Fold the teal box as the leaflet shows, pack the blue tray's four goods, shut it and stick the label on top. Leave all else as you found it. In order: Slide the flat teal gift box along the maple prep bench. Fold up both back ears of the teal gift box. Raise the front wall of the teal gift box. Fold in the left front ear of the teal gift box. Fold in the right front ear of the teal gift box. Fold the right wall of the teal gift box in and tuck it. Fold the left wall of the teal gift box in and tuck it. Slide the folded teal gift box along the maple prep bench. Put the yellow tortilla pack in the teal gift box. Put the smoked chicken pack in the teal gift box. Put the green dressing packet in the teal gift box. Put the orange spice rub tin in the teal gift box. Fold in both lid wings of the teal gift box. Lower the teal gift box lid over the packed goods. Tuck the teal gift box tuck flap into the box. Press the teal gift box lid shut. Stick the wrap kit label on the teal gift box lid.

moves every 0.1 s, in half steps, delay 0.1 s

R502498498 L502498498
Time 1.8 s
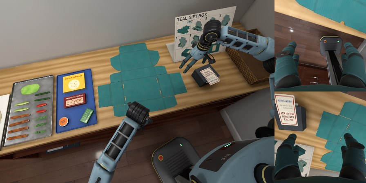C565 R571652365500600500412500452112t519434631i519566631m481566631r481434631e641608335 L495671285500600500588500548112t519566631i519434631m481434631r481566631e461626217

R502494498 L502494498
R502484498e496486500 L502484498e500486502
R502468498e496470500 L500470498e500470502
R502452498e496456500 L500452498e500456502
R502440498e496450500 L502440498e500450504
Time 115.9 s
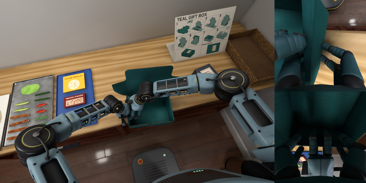C565 R484680308463592490522499402089t518447631i519552631m481554630r481447631e575601303 L478696307526596506406527479005t519510625i519489627m481485628r481505629e423599256

R502522498 L498516496
R502522498m500499501
Lm500523487r500475484
Li500514493r500476485
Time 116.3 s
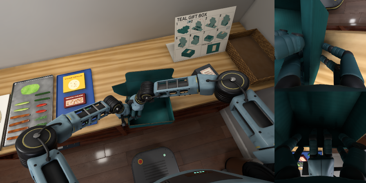C565 R484681308462592490523499403089t518447631i519552631m481553630r481446631e575602303 L478696307526596507406527479005t519509625i519488627m481484628r481504628e423599256

Rm500499502
Rr500501501
hold
L500510498t500499500i500507497m500513495r500488494
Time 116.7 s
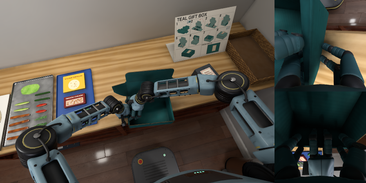C565 R484681308461592489523498403089t518447631i519552631m481553631r481446631e575602303 L478696307526596507406527479005t519509625i519488627m481484628r481504628e423599256

L500508498t499500500i500500501m500501500r500501500
Rr500502501 L502504500t500502500i500498500m500498500r500502500
L502502500t500504500i500496500m500496500r500504500
L502496500t501510503i500492501m500493501r500514502
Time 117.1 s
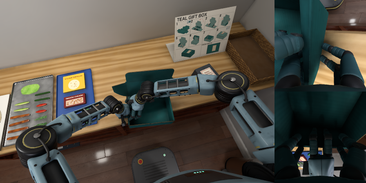C565 R484681308461592489523498403089t518447631i519552631m481554631r481447631e575602303 L478697307526596506406527479008t518511625i519486628m481481628r481506628e423600256

R502520496m500497502 L500492500t500513504i500490502m500490502r500521502
Rm500495502 L498488498t500510505i500492503m500489503r500517503
Rm500492502 L498488498t500507503i500494502m500490502
L498490498i500496502m500496502
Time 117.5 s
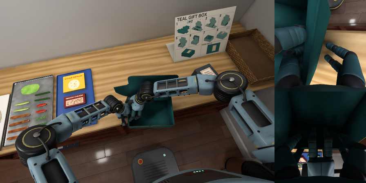C565 R484683308463592489523498403089t518447631i519552631m481554632r481448632e574603303 L478696307526596506406527479029t519523630i519477630m481471630r481523631e423599256

Rm500499499r500499499 Lt500502501m500503500
R504498498m500501499 L502496496m500506500r500501500
hold
Lm500503500
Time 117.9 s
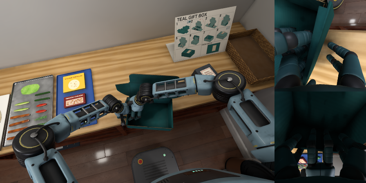C565 R484684308463593491522500402089t518447631i519552631m481552631r481447631e574602303 L478694307527596506406527479035t519526631i519474631m481473631r481526631e422598256

hold
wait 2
R502498496
L502500496
R502498496
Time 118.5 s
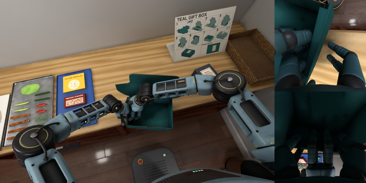C565 R484683308463593491522500402089t518447631i519552631m481553631r481447631e574602303 L478695307527596506406527479035t519526631i519474631m481474631r481526631e422598256

L502500496
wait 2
R504480496 Lt500512500i500488500m500488500r500512500
R510460496 Lt500524500i500476500m500476500r500524500
R530442495 Lt500534500i500466500m500466500r500534500
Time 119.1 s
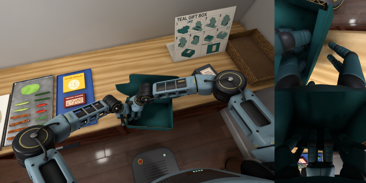C565 R484680308463593491522500402089t518447631i519552631m481553631r481447631e575601303 L478695307527596506406527479064t519541632i519461632m481461632r481539632e422598255

R554438493 L504498498i500472500m500472500r500528500
R581440484500506498500 L504488498t500515499r500518499
R601444473500512496500 L506474498500502502500i500492499
R614450463498518492500 L506460500500504504500
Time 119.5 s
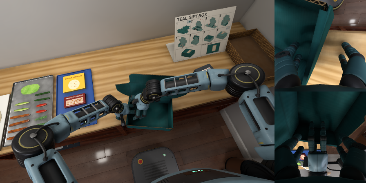C565 R497670305464593494518500402090t518447631i519552631m481553631r481447631e587593305 L478692307526596506406527479106t519561631i519439632m481438632r481561631e422597255

R620454454498522490500 L506452500500506506500t500501500
R622458452498524490500e603452481 L508444502498508508500
R622460452498524490500e601456473 L510436502498512510500
R624462458498524490500e604462463 L516430505499516514500
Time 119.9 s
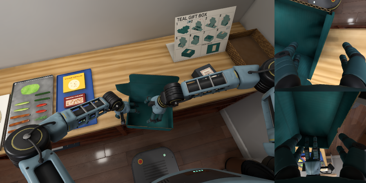C565 R515663299467594497506499400090t518447631i519552631m481553631r481447631e605584303 L479684307523597505404523483108t519562631i519438631m481438632r481562631e422592256

R627466466498524490500 L524428507499518516500
R629468476498524490500 L539436510499520520500
R631470486498522490500 L556448509499520520500
R634472492497522488500 L572472509499520518500
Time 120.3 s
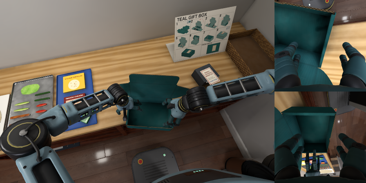C565 R539657295472596501490498401090t518447631i519552631m481553631r481447631e625581293 L486673309511599502401511495108t519562631i519438631m481438632r481562631e427586260

R634472496497522488500 L582492506499516516500e579488556
R632474502498522490500 L586508504499516514500
R629474508498522490500 L584518502499514514500
R625476522498520490500 L572536503500512510500
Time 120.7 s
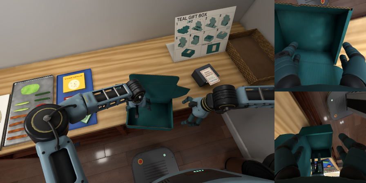C565 R562652296477597504477498403090t518447631i519552631m481553631r481447631e645586274 L500674310502600500400502505108t519562631i519438631m481438632r481562631e440585270

R618478541498520490500 L556554503500508508500
R607482565498520490500 L534568504500506504500
R594486586498518490500 L514574503
R581490602500516492500 L502572504
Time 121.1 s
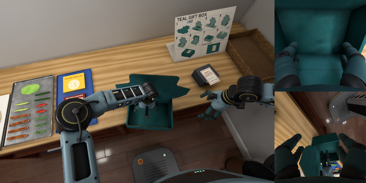C565 R580649307481598504467498406090t518447631i519552631m481553631r481447631e652591260 L506685311499600499400499508108t519562631i519438631m481438632r481562631e450591274

R569492611500514492500 L498568502
R563492609500514492500 L498558502
R559492603500514494500e478474541 L500550500
R552494592502512494500 L500540500
